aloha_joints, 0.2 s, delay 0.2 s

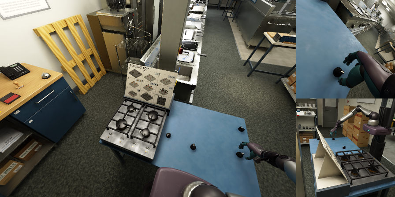R joints 84 81 50 81 -26 28 -69, 472 -352 55, 0 0 -100, 94 35 0, 50, tips 15 14 124, 23 79 125, 7 79 125, -10 40 66, -22 39 59. Torso joints 823. Base. Camera 15 178 887, 62 23 -75, 35 -94 0
[1.463, 1.412, 0.871, 1.412, -0.461, 0.486, -1.202, 0.52, 0.015, 0.014, 0.124, 0.023, 0.079, 0.125, 0.007, 0.079, 0.125, -0.010, 0.040, 0.066, -0.022, 0.039, 0.059, 0.823, 0.000, 0.000, 0.000]

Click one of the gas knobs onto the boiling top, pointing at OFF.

[1.463, 1.411, 0.868, 1.418, -0.462, 0.478, -1.200, 0.52, 0.015, 0.014, 0.124, 0.023, 0.079, 0.125, 0.007, 0.080, 0.125, -0.010, 0.040, 0.065, -0.021, 0.039, 0.058, 0.823, 0.000, 0.000, 0.000]
